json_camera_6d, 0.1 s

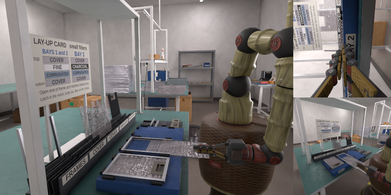R 214 217 810, -98 -2 22, 2 98 17, 0. Base. Camera 1152, -2 -98 -17
{"arm": {"position": [0.214, 0.217, 0.810], "rotation": [0.219, -0.173, 0.960, 0.022, 0.985, 0.173], "gripper": 0.000}, "base": [0.000, 0.000, 0.000]}

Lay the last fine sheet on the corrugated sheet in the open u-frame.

{"arm": {"position": [0.192, 0.217, 0.815], "rotation": [0.211, -0.172, 0.962, 0.021, 0.985, 0.172], "gripper": 0.000}, "base": [0.000, 0.000, 0.000]}
